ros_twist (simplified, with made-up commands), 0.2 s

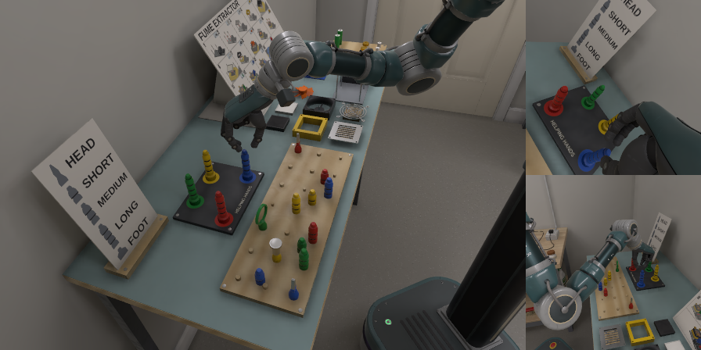R 467 -350 948, 0 -1 -100, 95 -33 1, 20, tips 15 29 123, 24 63 125, 5 65 125, -10 43 56, -22 42 51. Base. Camera 639 293 1487, -22 -69 -69, -93 36 -7

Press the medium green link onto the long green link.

twist: {linear: {x: -0.009, y: 0.216, z: 0.006}, angular: {x: 0.00, y: -0.01, z: 0.22}}
gripper: {position: 0.021}
thumb: {thumb_x: 0.000, thumb_y: 0.000, thumb_z: 0.000}
index: {index_x: 0.001, index_y: 0.005, index_z: 0.003}
middle: {middle_x: 0.005, middle_y: 0.006, middle_z: -0.001}
ring: {ring_x: 0.001, ring_y: -0.011, ring_z: 0.031}
little: {little_x: 0.003, little_y: -0.010, little_z: 0.025}
cmd_vel: {linear: {x: 0.000, y: 0.000}, angular: {z: 0.00}}
